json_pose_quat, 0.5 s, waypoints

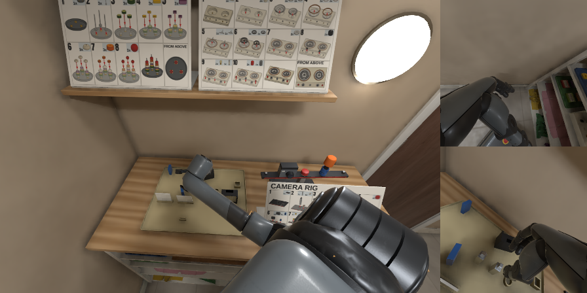R 552 -314 1008, -1 1 -100, 73 -68 -1, 34, tips 17 21 124, 26 72 124, 6 72 125, -13 40 67. L 245 303 725, 26 -76 -60, -49 -64 59, 96, tips 17 13 122, 29 -106 123, 6 -107 125, -18 -107 121. Base. Head -40 42. Camera 115 -54 1655, 57 -48 -67, -64 -77 0
{"right": {"position": [0.552, -0.314, 1.008], "rotation": [0.005, -0.917, -0.399, 0.003], "gripper": 0.034, "thumb": [0.017, 0.021, 0.124], "index": [0.026, 0.072, 0.124], "middle": [0.006, 0.072, 0.125], "ring": [-0.013, 0.040, 0.067]}, "left": {"position": [0.245, 0.303, 0.725], "rotation": [0.385, 0.875, -0.182, 0.228], "gripper": 0.096, "thumb": [0.017, 0.013, 0.122], "index": [0.029, -0.106, 0.123], "middle": [0.006, -0.107, 0.125], "ring": [-0.018, -0.107, 0.121]}, "base": [0.000, 0.000, 0.000], "head": [-0.697, 0.732]}

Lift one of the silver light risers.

{"right": {"position": [0.586, -0.272, 0.985], "rotation": [0.004, -0.919, -0.394, 0.002], "thumb": [0.016, 0.021, 0.123]}}
